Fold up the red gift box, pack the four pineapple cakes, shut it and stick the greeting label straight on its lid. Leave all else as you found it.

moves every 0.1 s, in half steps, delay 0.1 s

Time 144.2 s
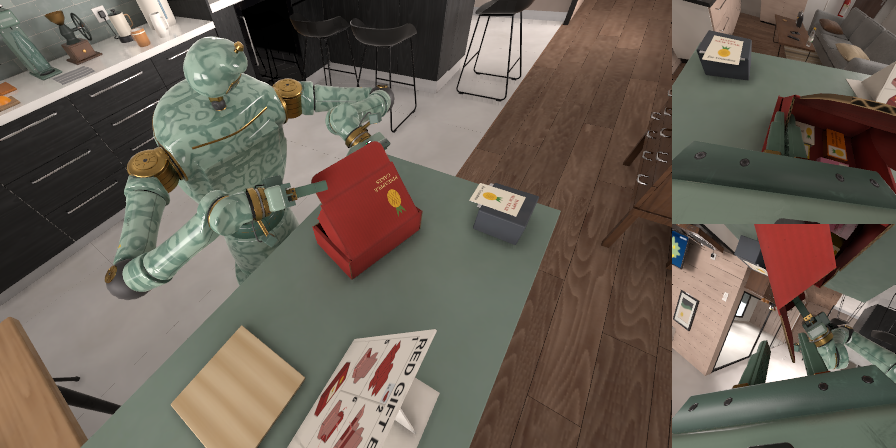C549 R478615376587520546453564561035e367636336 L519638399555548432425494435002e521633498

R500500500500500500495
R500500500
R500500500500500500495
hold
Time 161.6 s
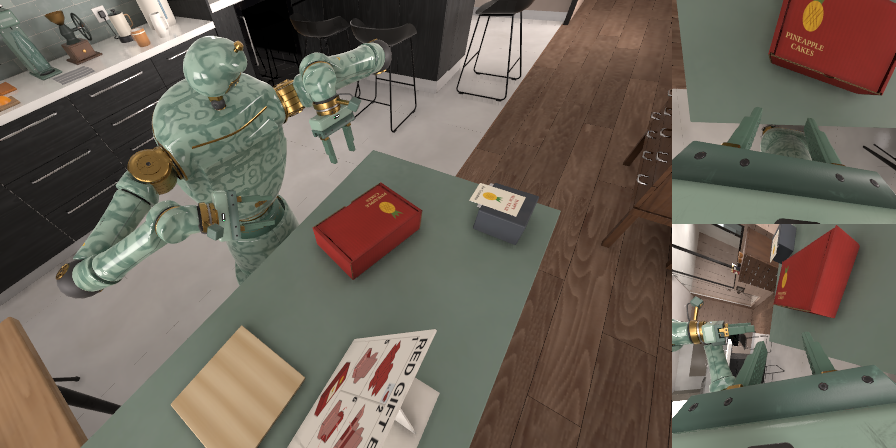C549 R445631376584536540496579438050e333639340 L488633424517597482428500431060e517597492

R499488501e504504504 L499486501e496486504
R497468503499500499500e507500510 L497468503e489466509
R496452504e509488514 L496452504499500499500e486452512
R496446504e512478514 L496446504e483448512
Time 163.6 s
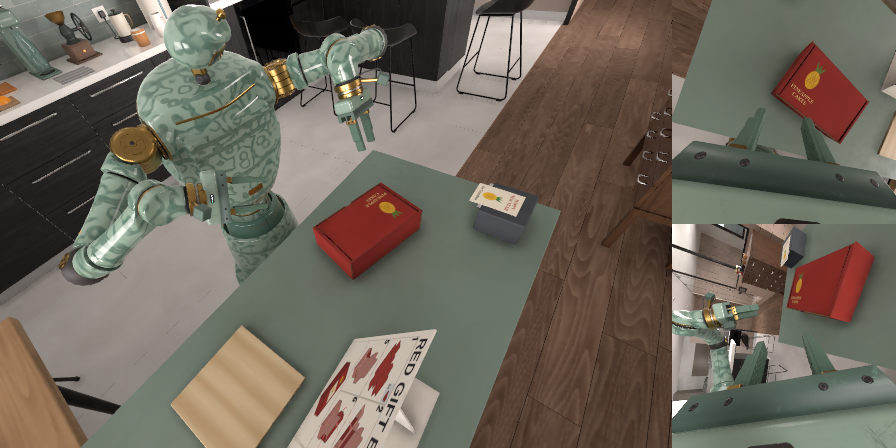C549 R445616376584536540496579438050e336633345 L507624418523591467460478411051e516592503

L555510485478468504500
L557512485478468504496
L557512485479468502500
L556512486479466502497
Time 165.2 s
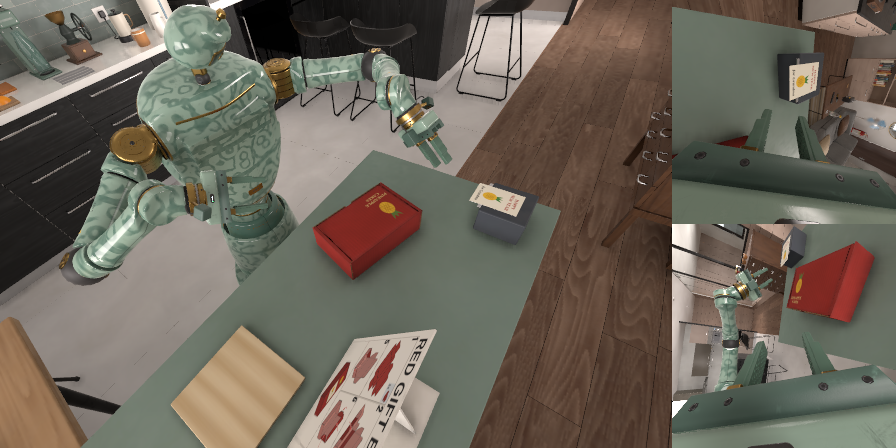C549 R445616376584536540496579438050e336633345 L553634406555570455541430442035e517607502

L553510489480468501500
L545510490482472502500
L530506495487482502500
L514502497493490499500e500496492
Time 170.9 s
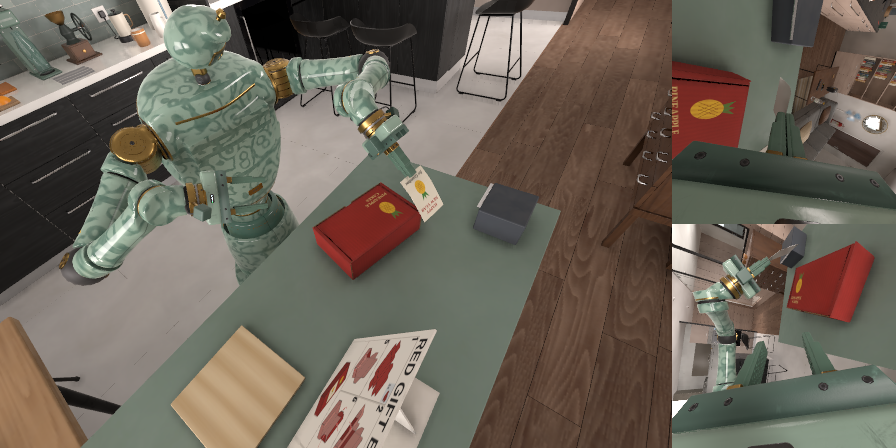C549 R445616376584536540496579438050e336634345 L523623385553564444543423453000e515600483

L402500494501508501500
L404500495499508501500
L408500497499508501500
L418500498500508500500
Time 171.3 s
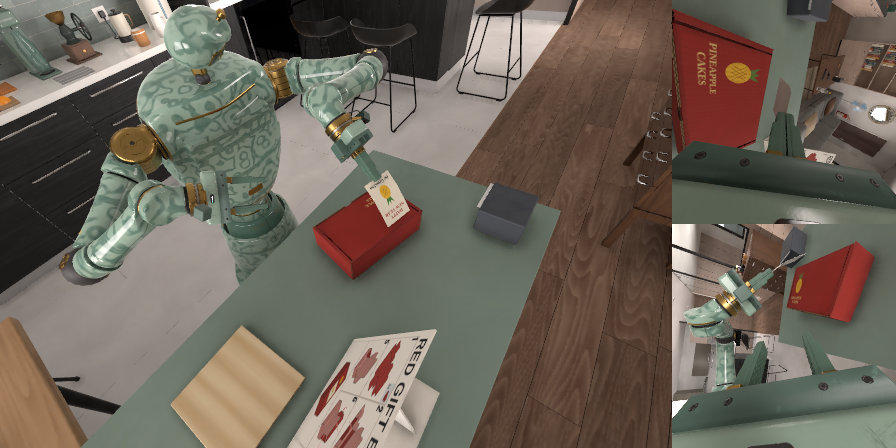C549 R445616376584536540496579439050e336633345 L503623384549564441541423451000e513597477

L443498497
L472500498
L489500500
hold
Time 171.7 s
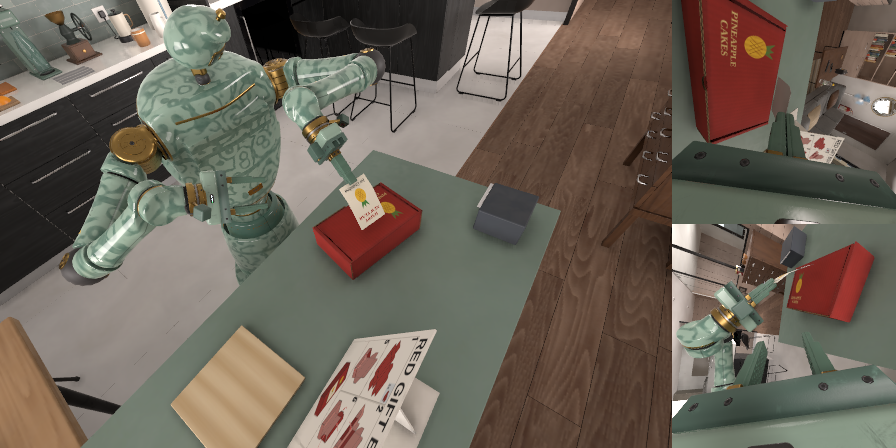C549 R445616376584536540496579438050e336633345 L493623383548564440539423449000e511595473

L499498501500502500500
hold
hold
hold
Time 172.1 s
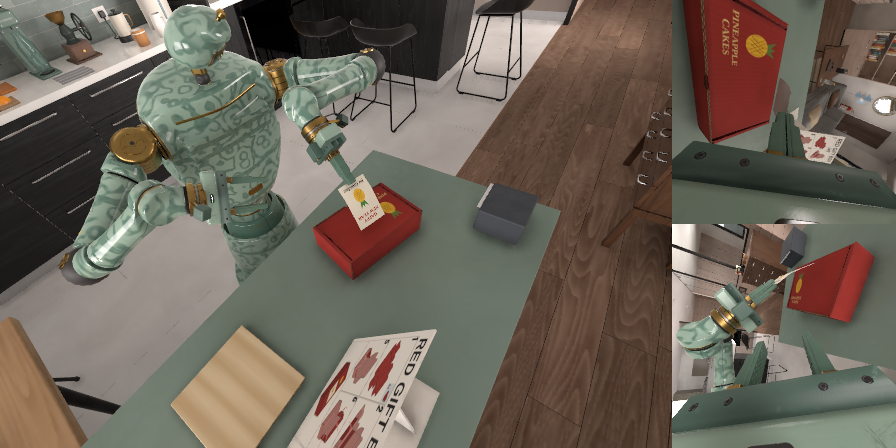C549 R445616376584536540496579438050e336633345 L493623384547564440539423449000e511595473

L505522491
L509544481
L509550481
L504540490
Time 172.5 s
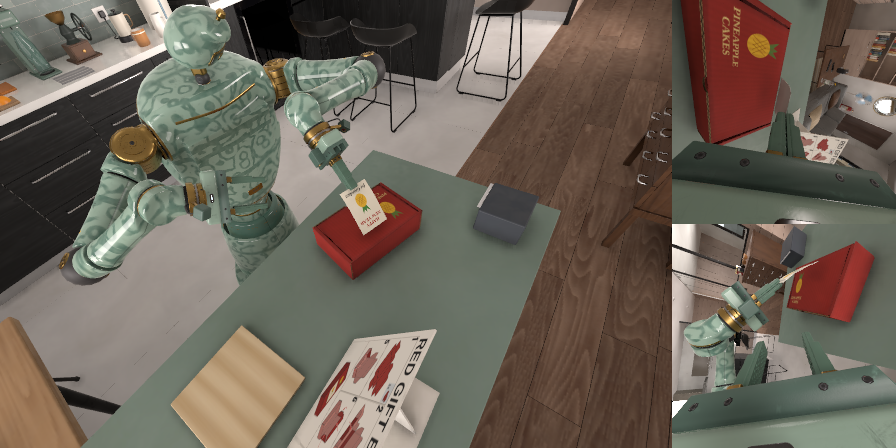C549 R445616376584536540496579438050e336633345 L494627382547565440539424449000e511598472

L497534503
L492532512
L489534515
L489536515
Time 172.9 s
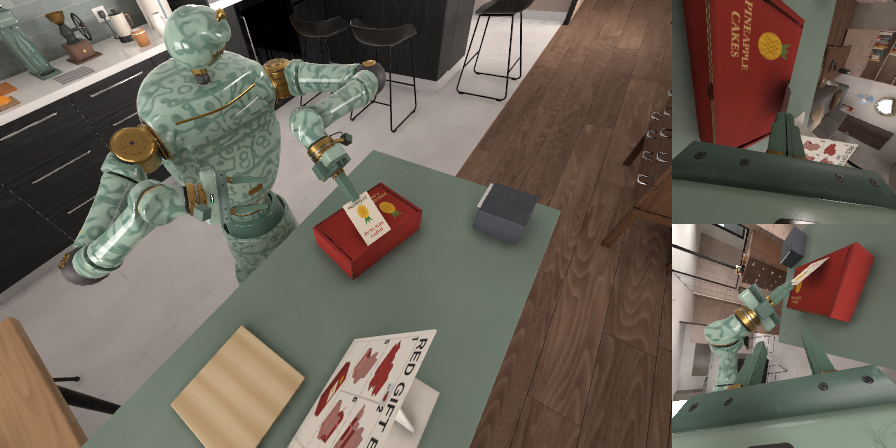C549 R445616376584536540496579438050e336633345 L494636382547564440539423449000e512605472

L491534513
L492534512
L493528507e500508500
L495522506
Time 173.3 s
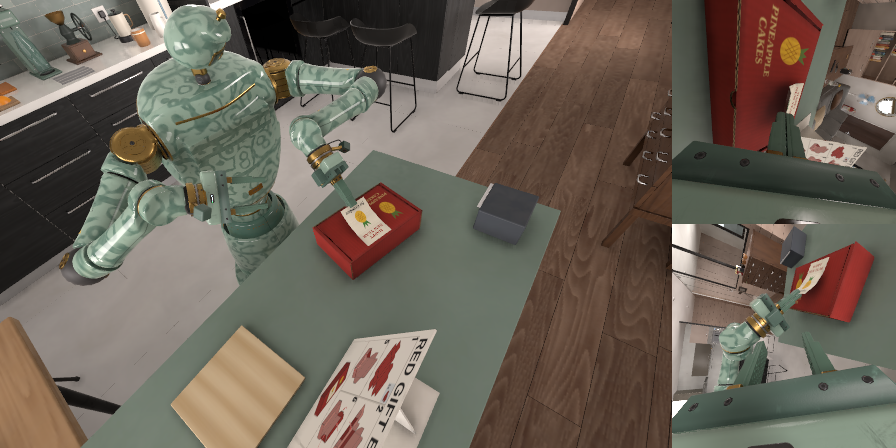C549 R445616376584536540496579438050e336634345 L492644384547564440539424449000e512608473

L497512503
L500508503
hold
hold
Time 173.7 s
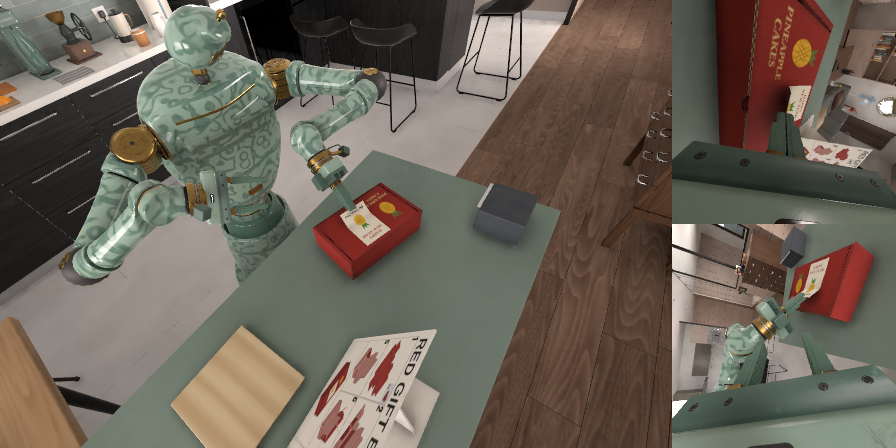C549 R445616376584536540496579438050e336634345 L491646384547564440539424449000e512609473

hold
L499498501500498500516
hold
L499498501500500500500
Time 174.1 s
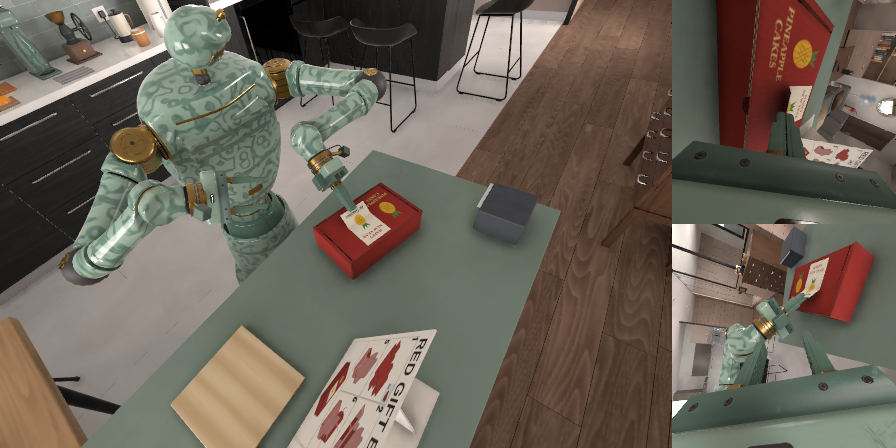C549 R445616376584536540496579438050e336634345 L492646384547564440540424449005e512609473

hold
L493496507
L482494522
L474490531
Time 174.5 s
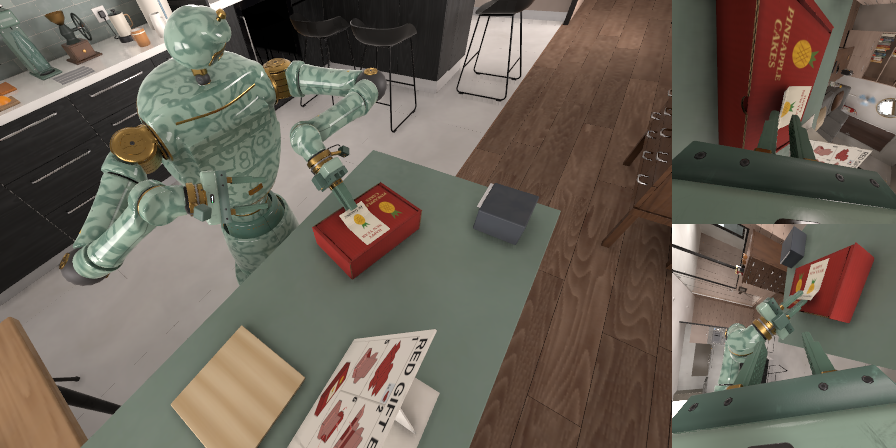C549 R445616376584536540496579438050e336634345 L491646386547564440540424449016e512608473

L476484532
L480486525
L488490513
L495496506
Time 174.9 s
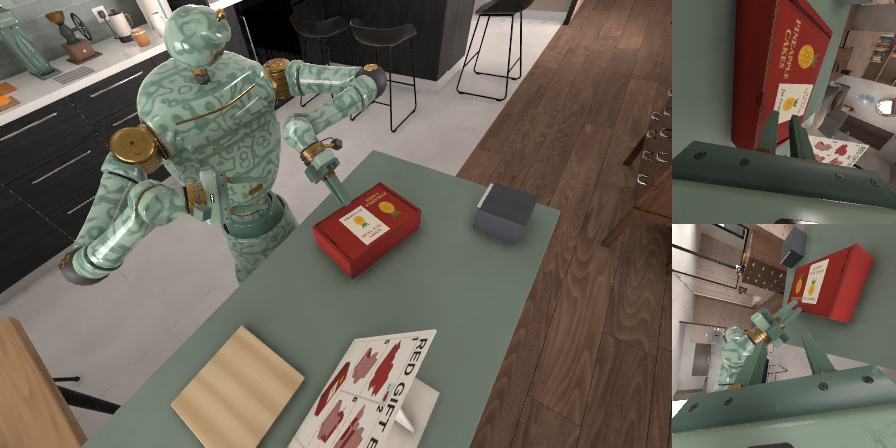C549 R445616376584536540496579438050e336634345 L487644391547564440540423449016e512606474

L497498503
hold
hold
hold
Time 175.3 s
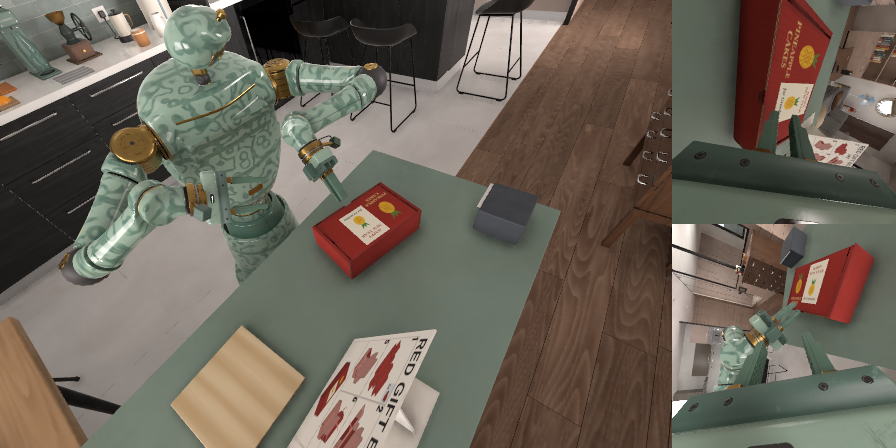C549 R445616376584536540496579438050e336634345 L486643392547565440540424449016e512606474

L513502480500502500495
L528508461
L532518456500502500497
L527524465
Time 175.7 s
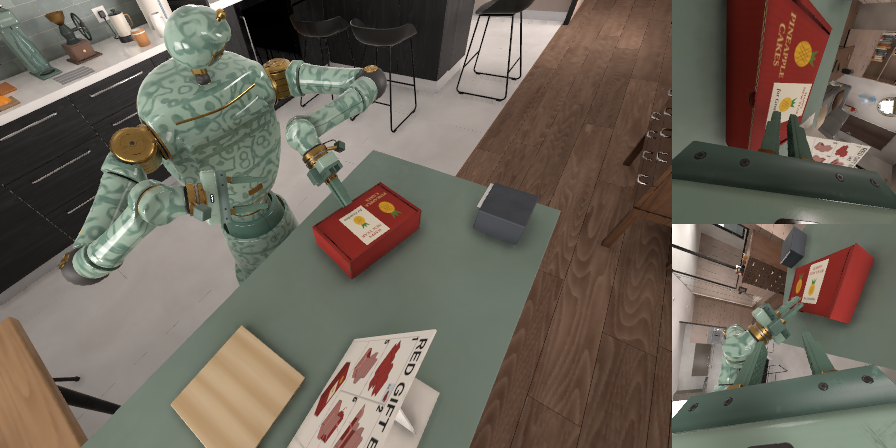C549 R445616376584536540496579438050e336634345 L490645385546565440539424448006e512608473

L516530480500500500497
L504532493
L499524499
hold
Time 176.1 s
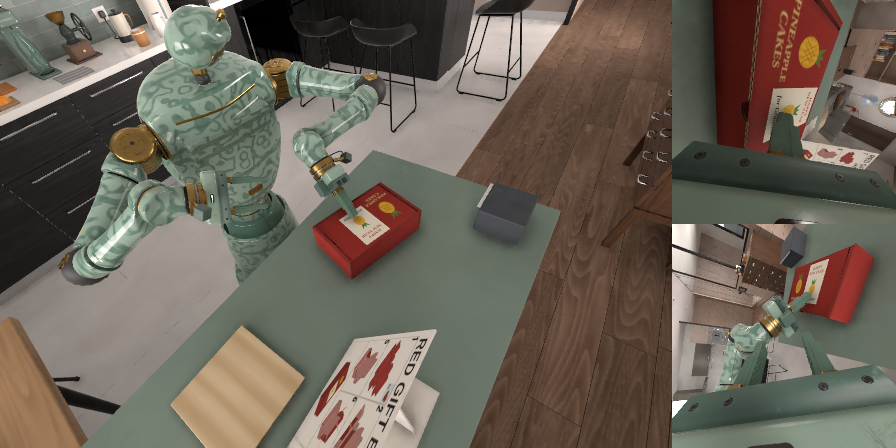C549 R445616376584536540496579438050e336633345 L492650383547564440539424449000e512612472

L499508501
hold
L499506501
L499492501
L503478497
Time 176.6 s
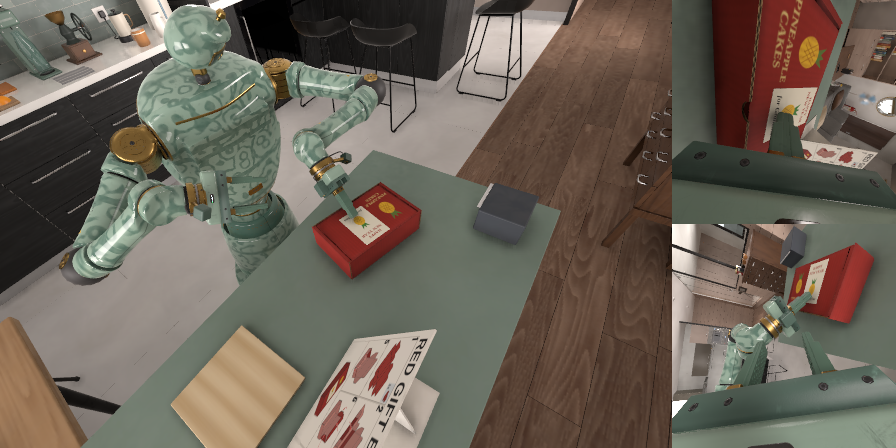C549 R445616376584536540496579438050e336634345 L492650383547564439539423449000e511612472

L524476468
L544490443
L535512453
L515524481
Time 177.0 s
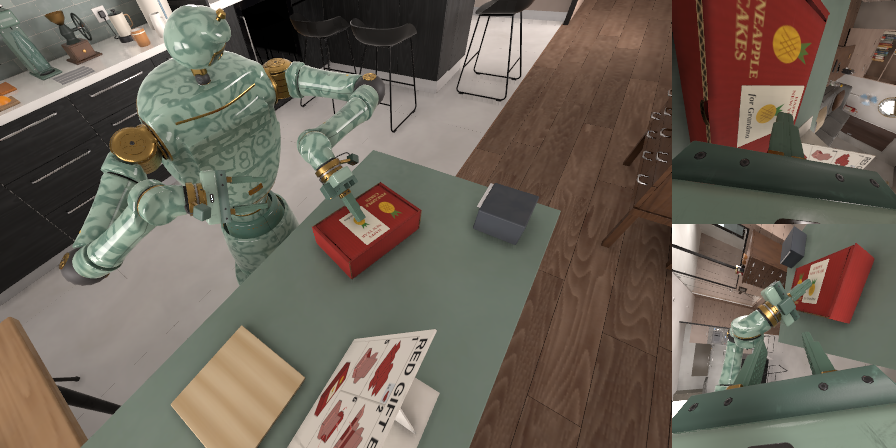C549 R445616376584536540496579438050e336633345 L498648375547565440539424448000e511611470

L501518499
L500506503
L500492503
L503480497
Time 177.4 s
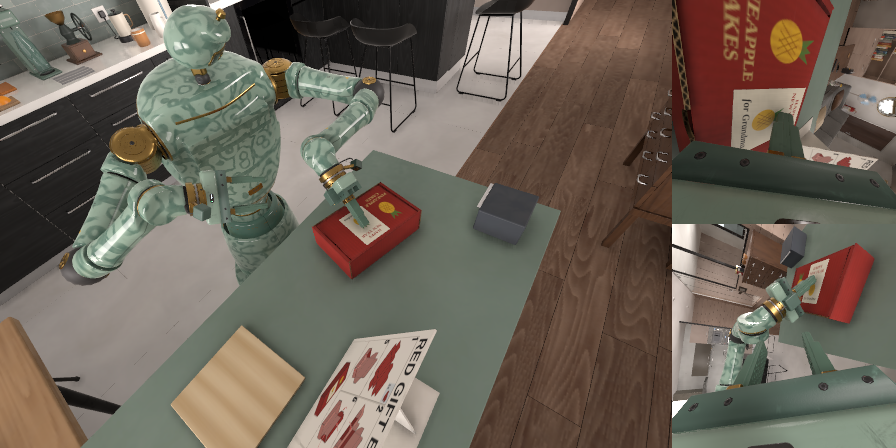C549 R445616376584536540496579438050e336634345 L499650374547565439539424449000e510613469

L523480469
L542492446e486492474
L535512456
L513524482
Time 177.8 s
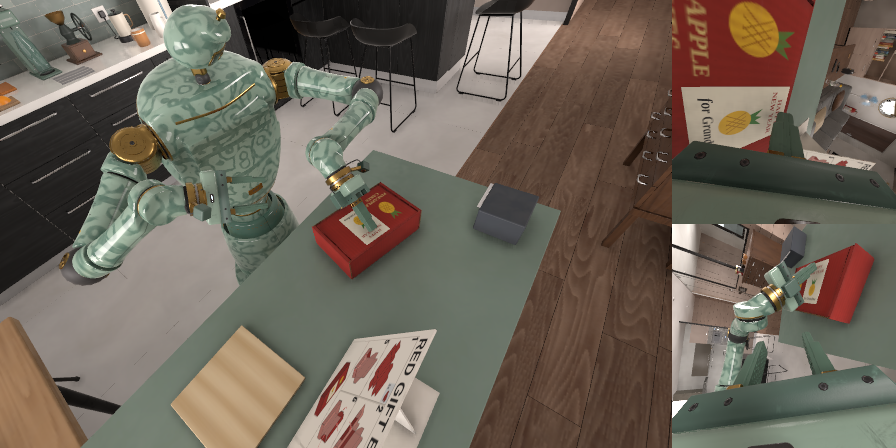C549 R445616376584536540496579438050e336633345 L505648366547565440539424448000e508611465

L500520500
L497508503
L497496503
L497484503
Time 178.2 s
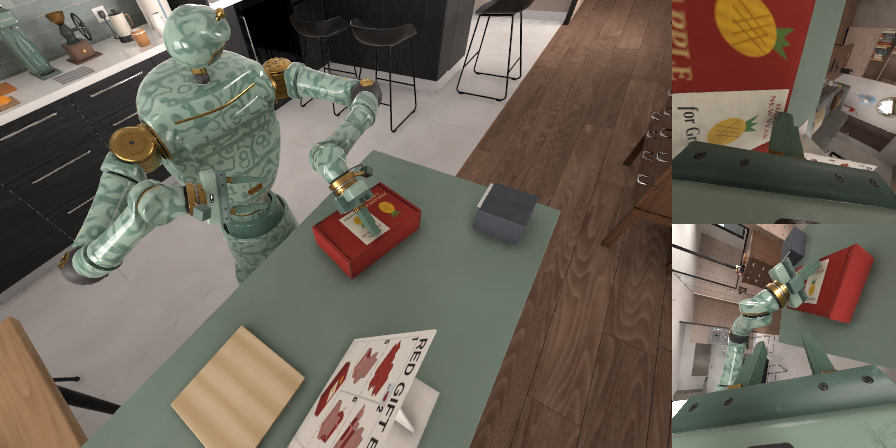C549 R445617376584536540496579439050e336633345 L505650365547564439539423449000e508612465

L499482501
hold
hold
hold
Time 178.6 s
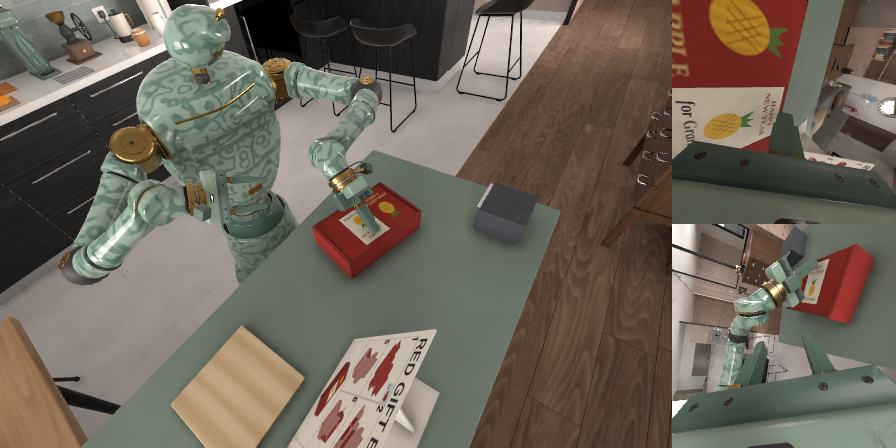C549 R445616376584536540496579438050e336633345 L505648365547565440539424449000e508611465

L485462519
L470428538500500500521
L456422557
L449440567500500500531
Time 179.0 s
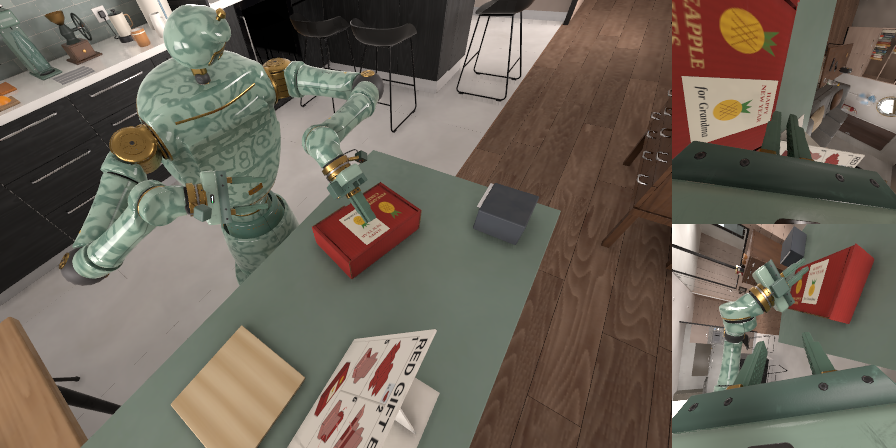C549 R445616376584536540496579438050e336633345 L501638371547564439539423449021e509607467

L443448573e510452528
L442452577500500500519e505444527
L441452579
L445456572
